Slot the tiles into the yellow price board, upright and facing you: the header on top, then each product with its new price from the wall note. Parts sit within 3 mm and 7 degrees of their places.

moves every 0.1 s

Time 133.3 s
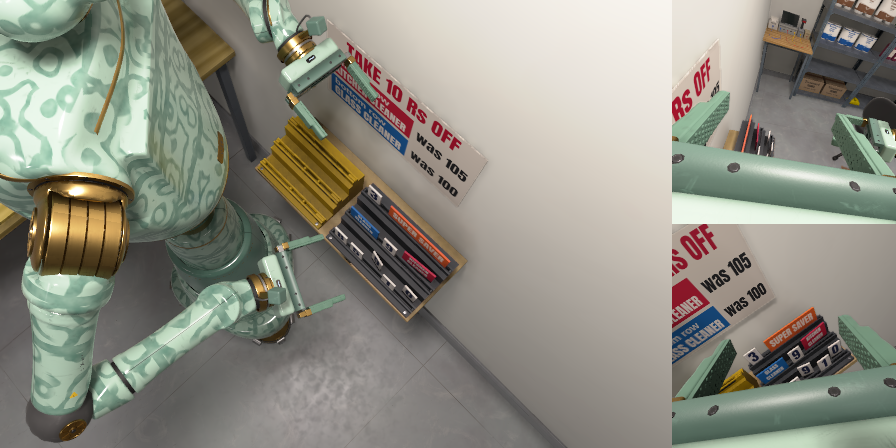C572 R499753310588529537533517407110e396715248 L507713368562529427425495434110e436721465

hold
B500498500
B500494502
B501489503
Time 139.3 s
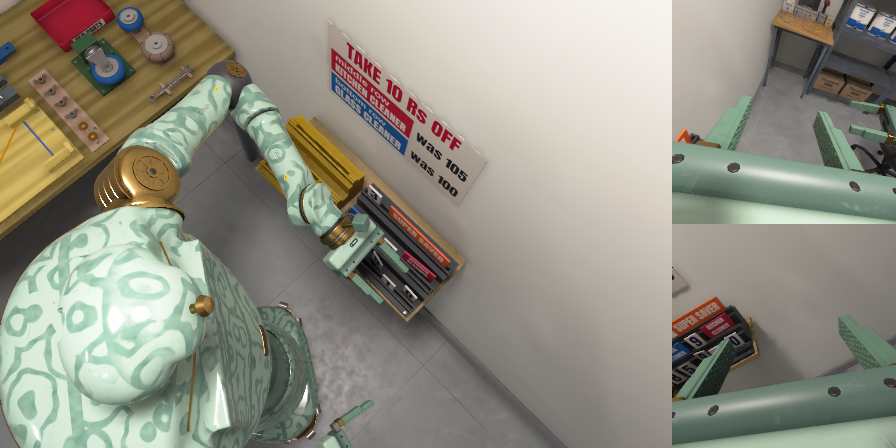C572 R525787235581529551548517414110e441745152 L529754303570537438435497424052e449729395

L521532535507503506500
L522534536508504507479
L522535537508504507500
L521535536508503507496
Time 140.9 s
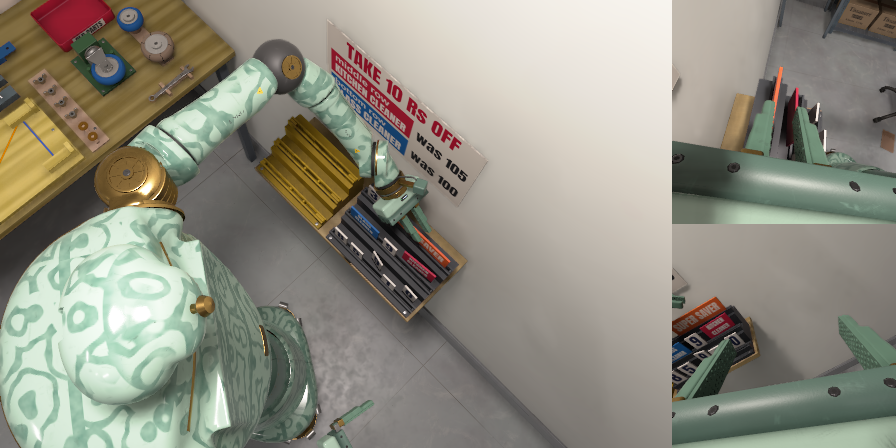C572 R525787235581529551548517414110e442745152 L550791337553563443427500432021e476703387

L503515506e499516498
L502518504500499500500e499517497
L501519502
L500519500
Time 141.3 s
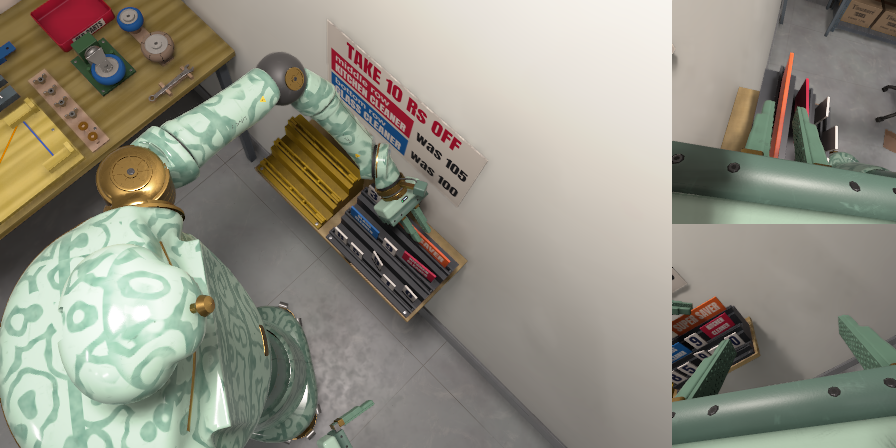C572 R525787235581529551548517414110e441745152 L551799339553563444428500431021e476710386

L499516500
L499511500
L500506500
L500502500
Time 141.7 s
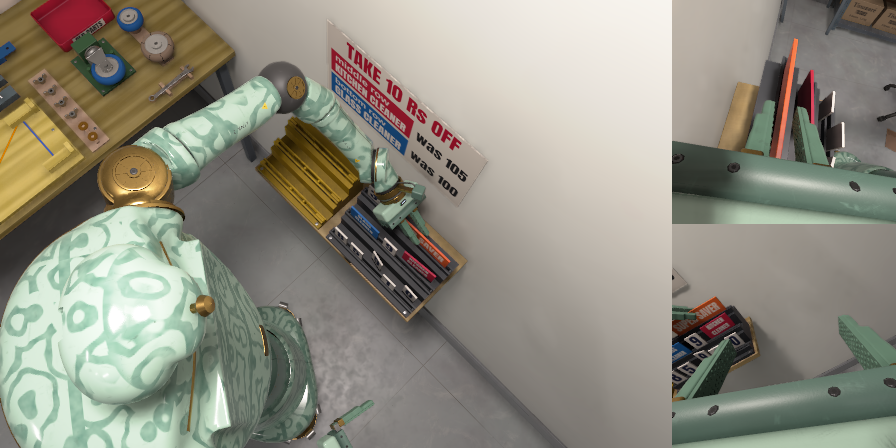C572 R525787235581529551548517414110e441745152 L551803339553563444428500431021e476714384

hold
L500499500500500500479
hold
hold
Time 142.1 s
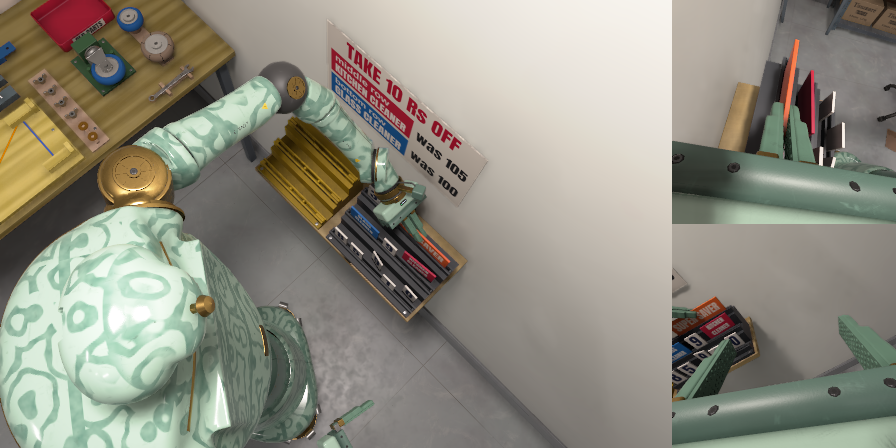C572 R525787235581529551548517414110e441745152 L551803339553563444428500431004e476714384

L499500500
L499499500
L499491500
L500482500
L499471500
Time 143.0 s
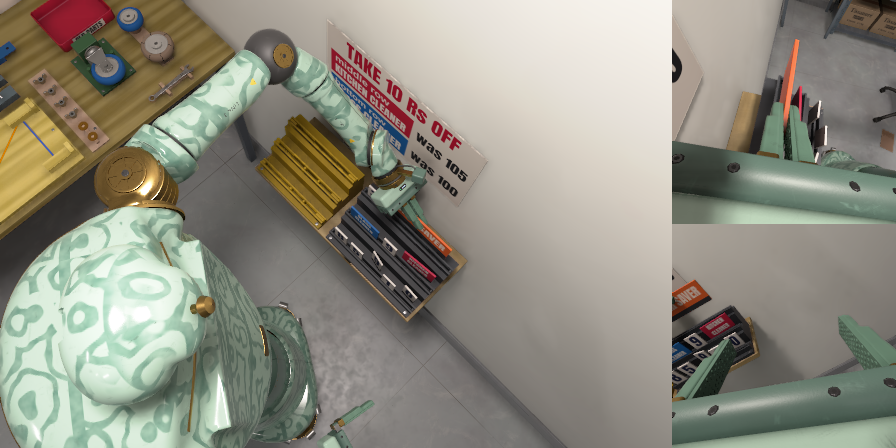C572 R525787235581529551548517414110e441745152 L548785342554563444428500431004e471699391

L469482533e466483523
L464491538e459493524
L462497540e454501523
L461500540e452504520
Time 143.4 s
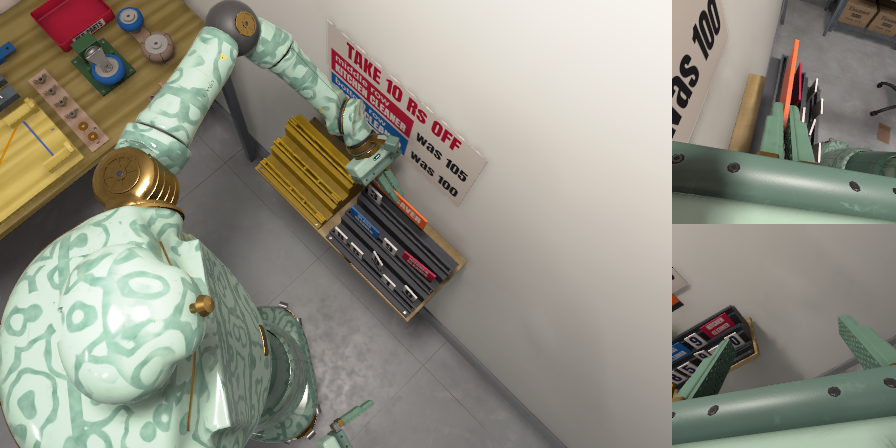C572 R525787235581529551548517414110e441745152 L534780358554563444428500431004e454695401

L461501540e452505516
L461502540e453507512
L461503541e453510508
L462503541e454511505
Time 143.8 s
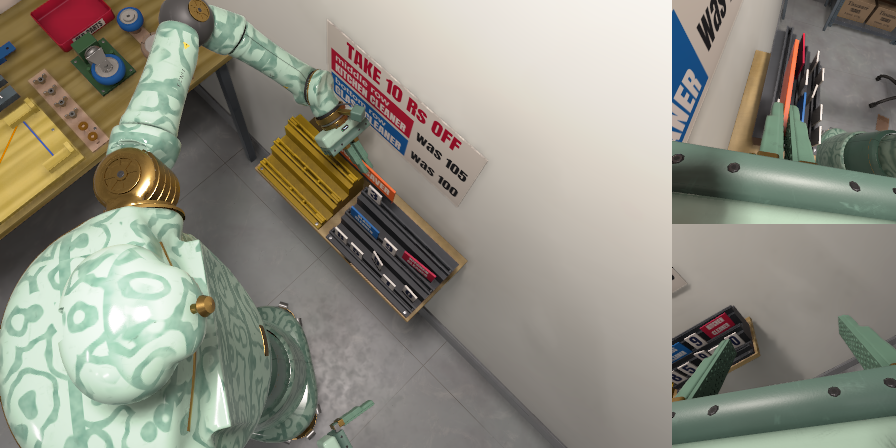C572 R525787235581529551548517414110e441745152 L517780375554563444428500431004e434698407

L461504541e459509502
L462508539e468508500
L465512537e480505499
L471520531e494506499
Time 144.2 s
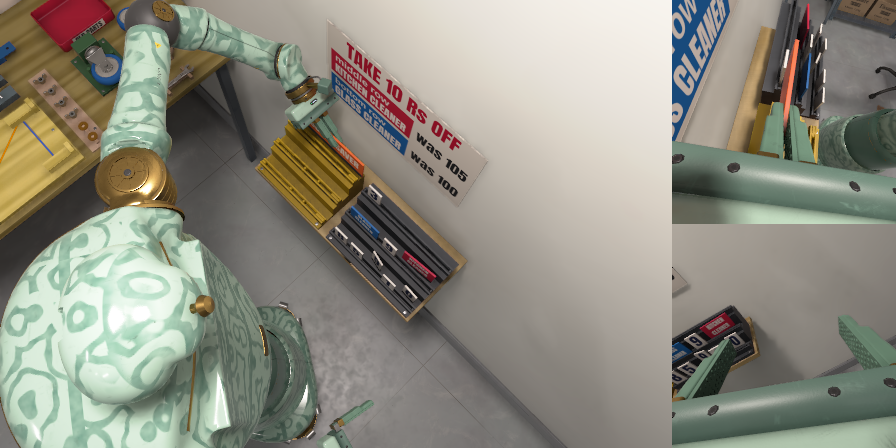C572 R525787235581529551548517414110e442745152 L501784392554563444428500431004e420701407

L479526523e505509499
L487528514
L494526507
L498516502
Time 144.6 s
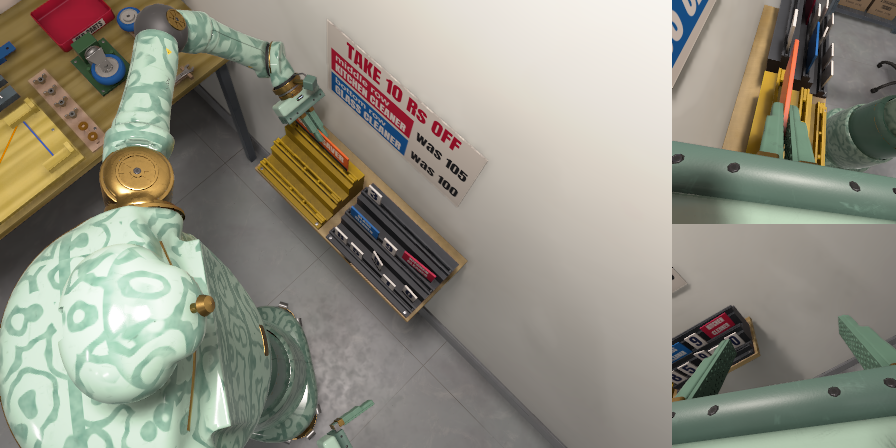C572 R525787235581529551548517414110e441745152 L495794399553563444427500431004e424706407

hold
hold
hold
hold
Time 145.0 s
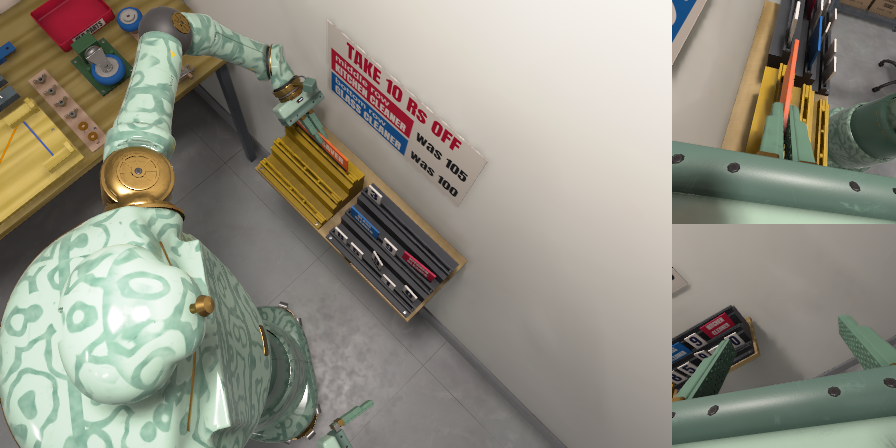C572 R525787235581529551548517414110e441745152 L494796399553563444428500431004e425706407

L500500500
L500502500
L501505500
L502508500500499500500
L501511501
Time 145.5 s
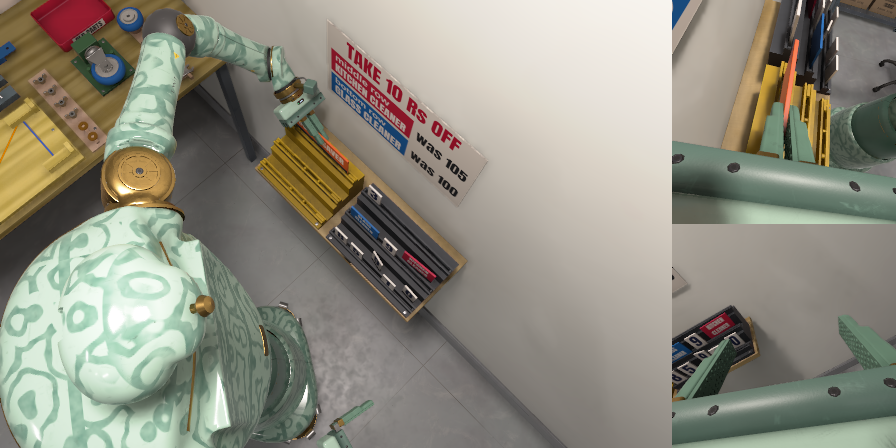C572 R525787235581529551548517414110e441745152 L495798399554563444428500431004e426708407

L500512500
L499512500
L500509500
L500504500
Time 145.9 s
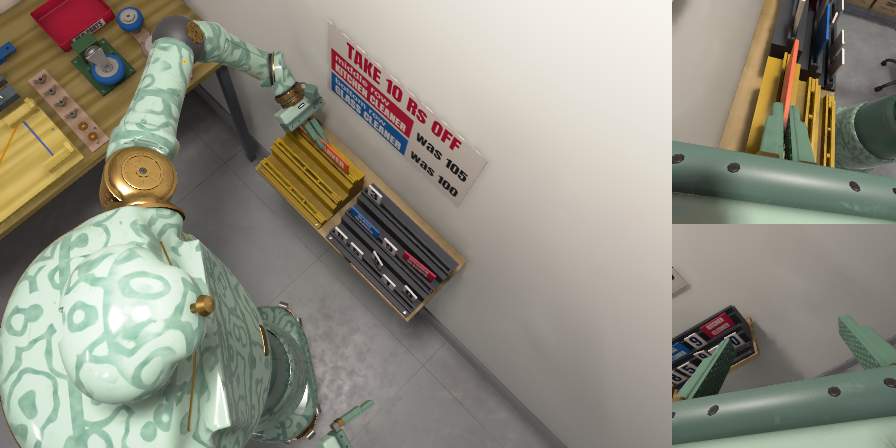C572 R525787235581529551548517414110e441745152 L495803399554563444428500431004e429711406

hold
hold
L500501500500500500517
hold
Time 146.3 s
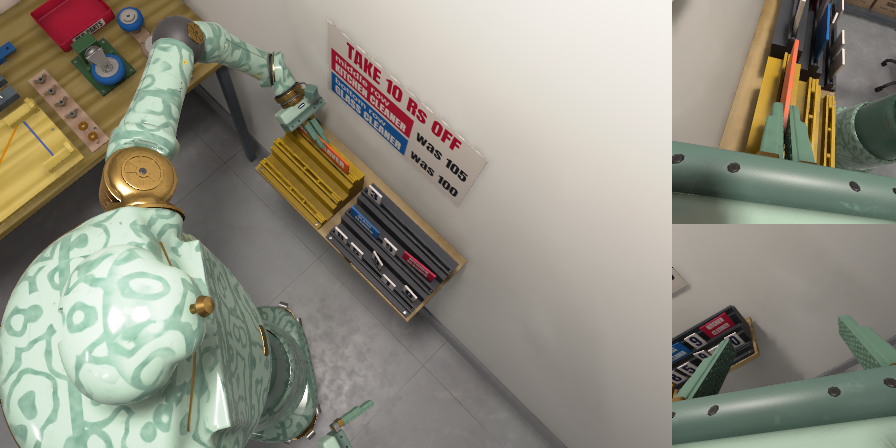C572 R525787235581529551548517414110e441745152 L495803399554563444428500431004e429711406

hold
hold
L500498499
L501487498
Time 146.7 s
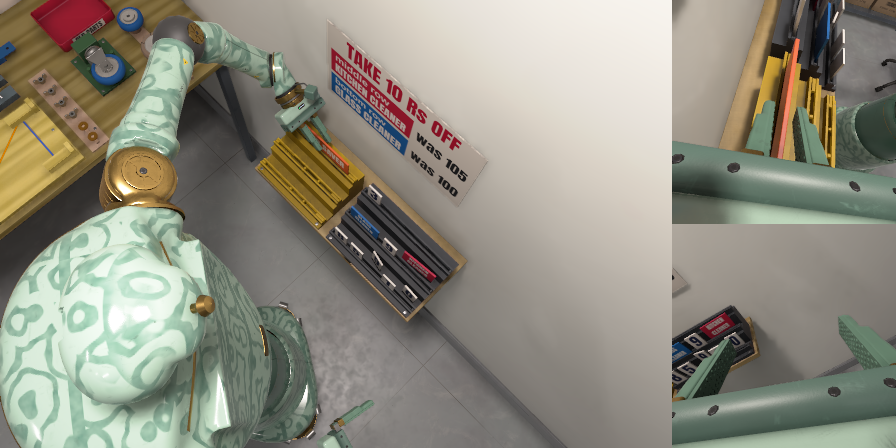C572 R525787235581529551548517414110e441745152 L495804399554563444428500431021e429711406

L504476495
L509473487
L516476479
L523483470500499500500
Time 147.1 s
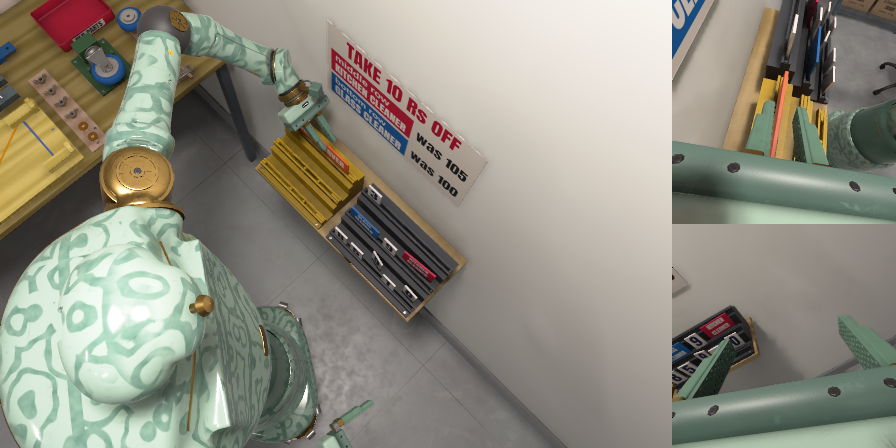C572 R525787235581529551548517414110e441745152 L499793394554563444428500430021e424705407

L528490463
L530497460501499500500
L531501459
L531503459500498500500
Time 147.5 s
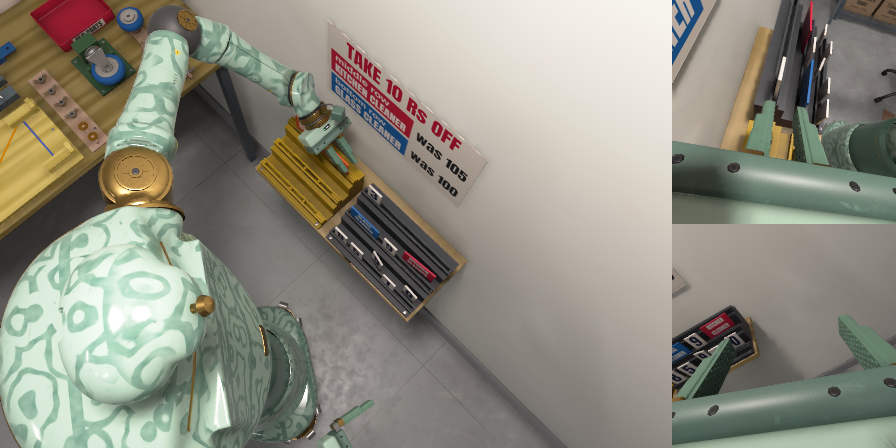C572 R525787235581529551548517414110e441745152 L512791377555564446429501429021e430706407

L530504460e531504495
L530504460500498500500
L531504460
L530505459501499501500
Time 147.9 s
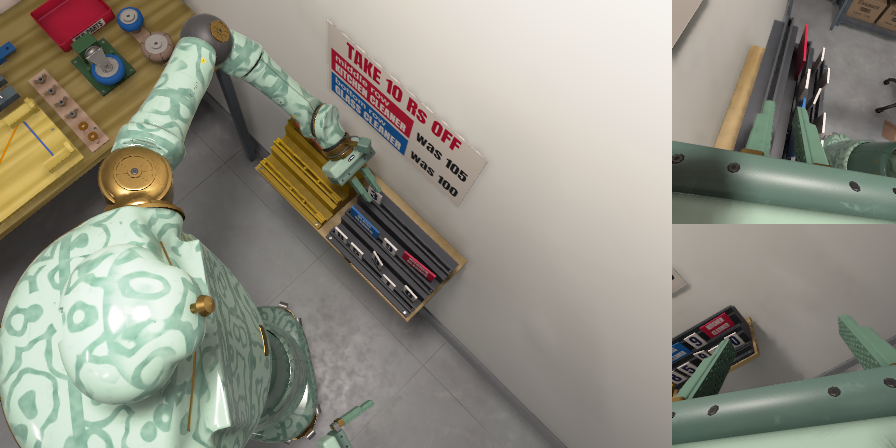C572 R525787235581529551548517414110e441745152 L525793360556564447431500428021e444708404

L530505459501498500500
L531504460
L530505460500498500500
L530506460
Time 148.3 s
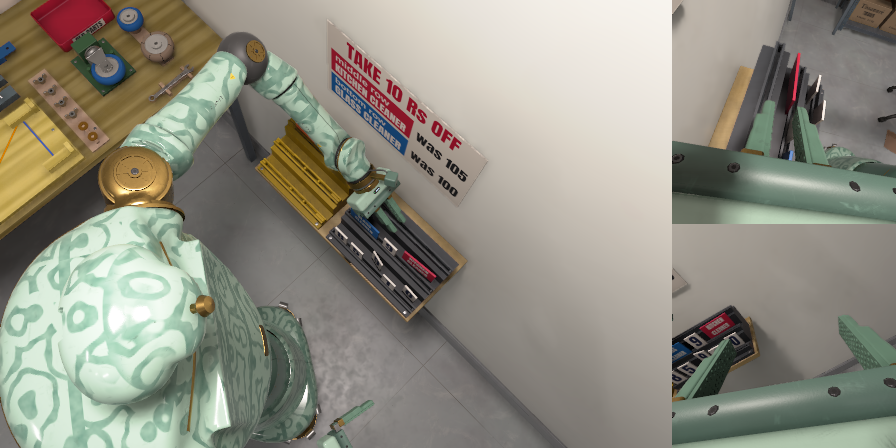C572 R525787235581529551548517414110e441745152 L537795344557564448432501426021e460712396

L529509461
L526513465500499500500
L521517471
L514519481501499500500
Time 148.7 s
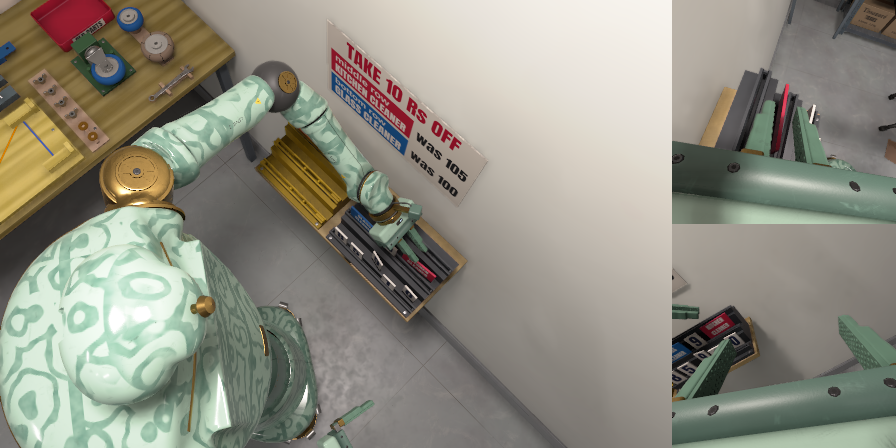C572 R525787235581529551548517414110e441745152 L549800328557564449433500425021e474718385

L507520490
L502513496
hold
hold
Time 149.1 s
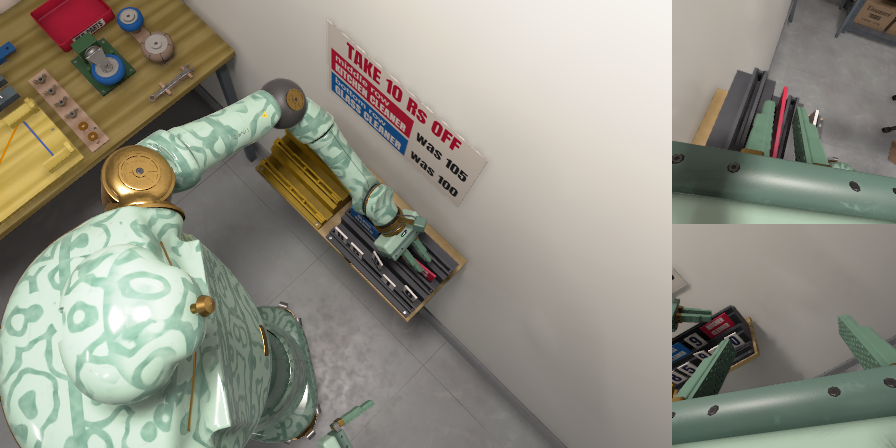C572 R525787235581529551548517414110e441745152 L552807324557565450434501425021e475723381

hold
hold
L500506501499500500500
L500513501499500499500
L500516501
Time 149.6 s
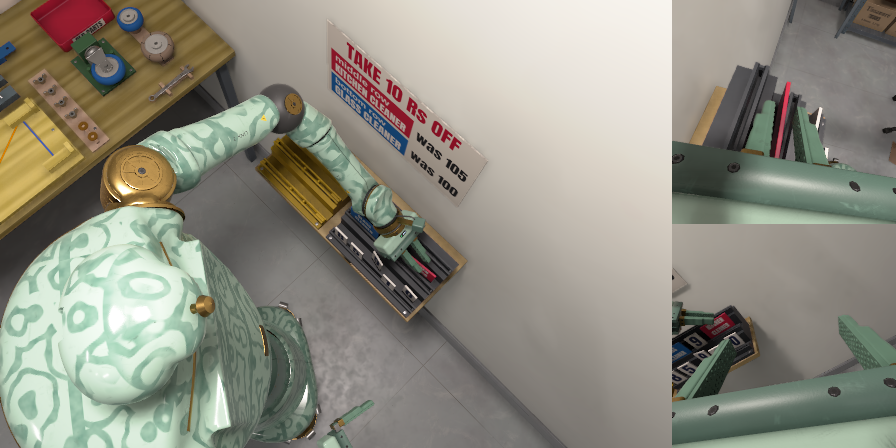C572 R525787235581529551548517414110e441745152 L552810324558564449434500425021e474726380

L500514501
L500509500
hold
hold
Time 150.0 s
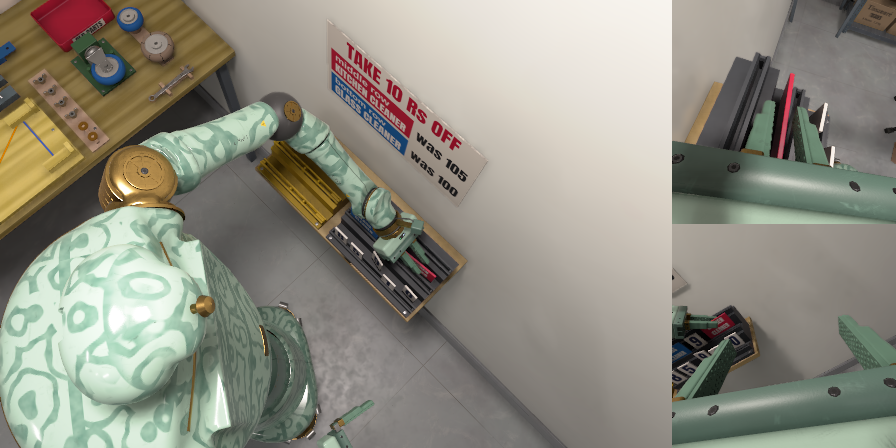C572 R525787235581529551548517414110e441745152 L552814324558564450434501425021e473731378

L499499500500500500479
hold
hold
hold
L500498500
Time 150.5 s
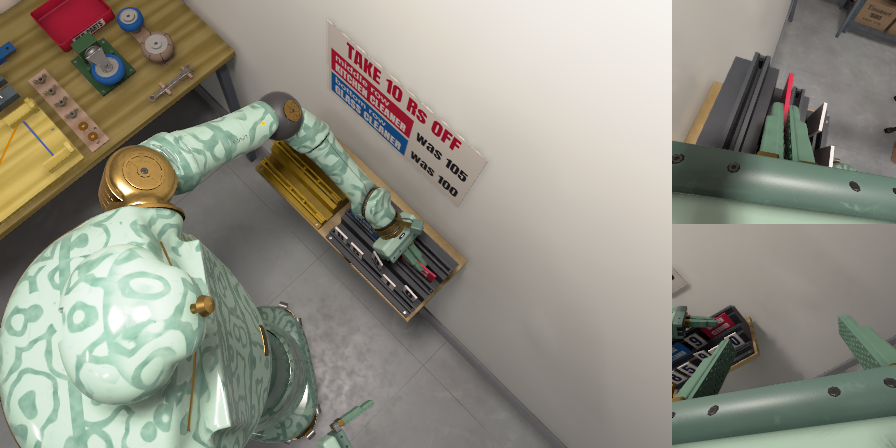C572 R525787235581529551548517414110e441745152 L552813324558564450434501425004e473730379

L500491500
L500482501
L499472501
L498465502
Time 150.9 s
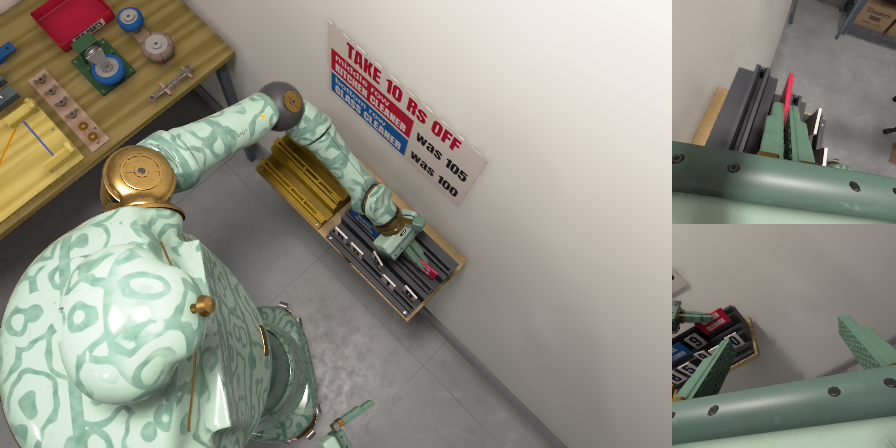C572 R525787235581529551548517414110e441745152 L552806324558564450434501425004e474724382

L492465508
L485468514
L475476523500501500500
L467484531500502500500
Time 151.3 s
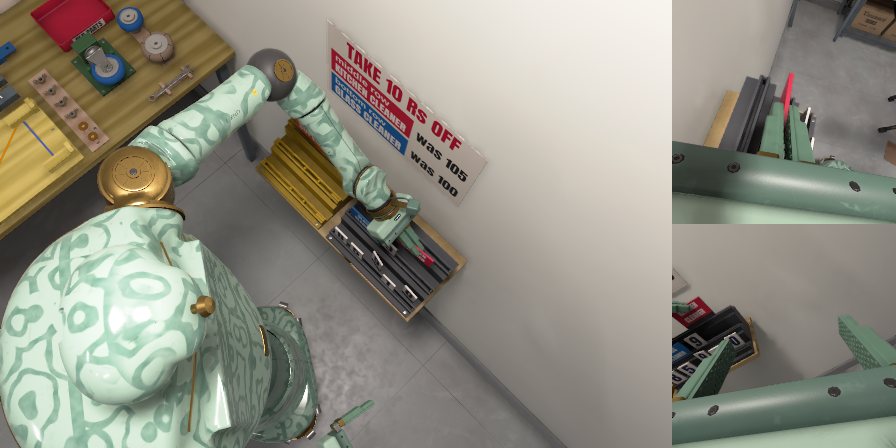C572 R525787235581529551548517414110e441745152 L548794329558564450434501425004e470711391

L463492537499502500500
L461498539
L460503539500502501500
L460504538500502500500
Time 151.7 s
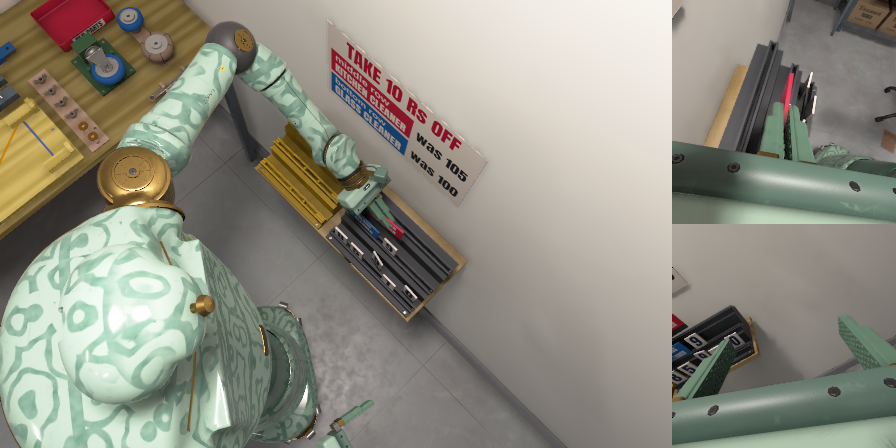C572 R525787235581529551548517414110e441745152 L530791347557564448432501426004e451708401

L460504538500502500500e456497514
L460504539e458494511
L461503539500501500500
L461504539500502500500
